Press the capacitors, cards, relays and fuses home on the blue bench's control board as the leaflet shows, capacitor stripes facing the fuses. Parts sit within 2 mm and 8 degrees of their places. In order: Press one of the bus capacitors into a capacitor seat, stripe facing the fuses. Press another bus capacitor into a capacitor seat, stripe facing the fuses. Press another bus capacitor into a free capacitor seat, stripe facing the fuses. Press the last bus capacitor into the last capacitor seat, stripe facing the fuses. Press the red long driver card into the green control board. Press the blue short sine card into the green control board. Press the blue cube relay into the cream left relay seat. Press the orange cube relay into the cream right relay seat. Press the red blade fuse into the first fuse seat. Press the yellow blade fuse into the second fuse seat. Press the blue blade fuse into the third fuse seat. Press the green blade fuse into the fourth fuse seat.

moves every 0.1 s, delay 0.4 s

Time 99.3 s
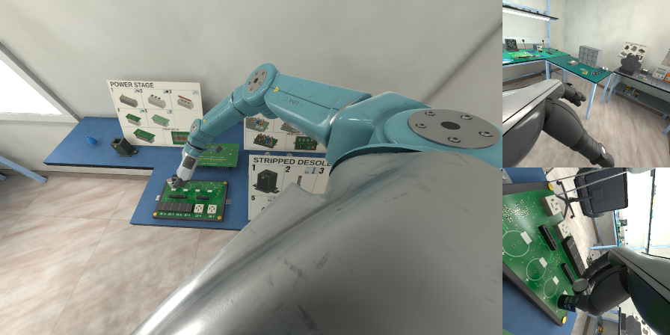C556 R432644333444583509485500401023t516527624i521565625m504566626e511556339 L380566250440564547562500579096t515512623i521394624m504394625e390499201 E456556

R500494501498522497500
R501492502497525497500
R501491503496527497500
R501490504495528496500
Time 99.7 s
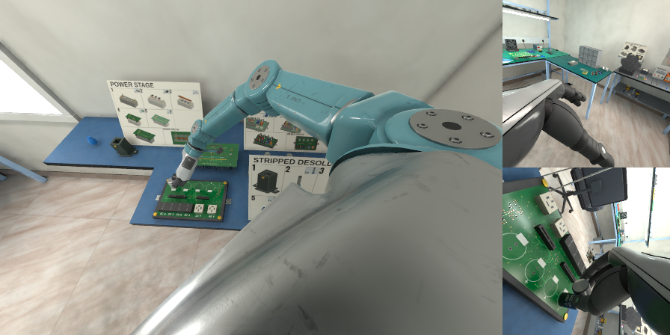C556 R432643333446583514475500403023t515527624i521565625m504566626e512555340 L380566250440564547562500579096t515512623i521394624m504394625e390499201 E456556

R501490505493527496500
R502489506492527497500
R504489507491527497500
R505489508490526498500
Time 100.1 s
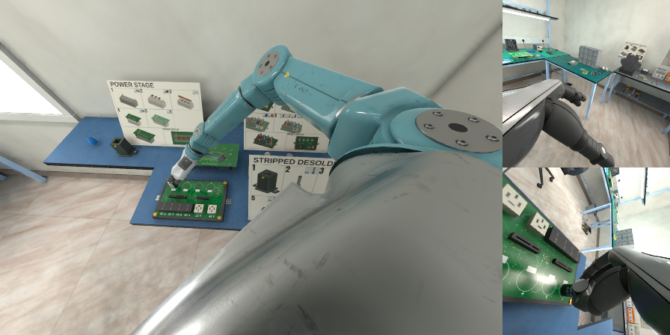C556 R432640335459587528440498420023t515527624i521565625m504566626e516549343 L380566250440564547562500579096t515512623i521394624m504394625e390499201 E456556

R507489509488526498500
R508488510487526499500
R511488511487525500500
R514489511486524500500
